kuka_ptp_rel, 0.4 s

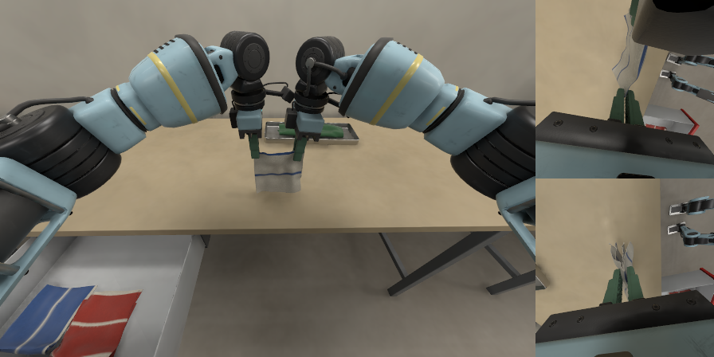R joints 125 17 -80 71 -85 99 144, 592 -79 1017, 0 9 -100, -100 -2 0, 10. L joints 124 9 -77 65 90 -103 -33, 592 30 1023, 1 -4 -100, -100 -1 -1, 5. Torso joints 383. Base. Head 0 43. Camera 209 -3 1290, 73 0 -68, 0 -100 0

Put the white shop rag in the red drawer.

R: PTP_REL {A1 -0.13, A2 -0.05, A3 -0.05, A4 -0.59, A5 -0.04, A6 -0.07, A7 -0.54}
R: GRIP(5.8)
L: PTP_REL {A1 -0.01, A2 -0.54, A3 -0.14, A4 -1.05, A5 -0.11, A6 0.05, A7 -0.52}
L: GRIP(6.5)
SET_base({forward -13.8, left 27.9, turn_left 0.03})
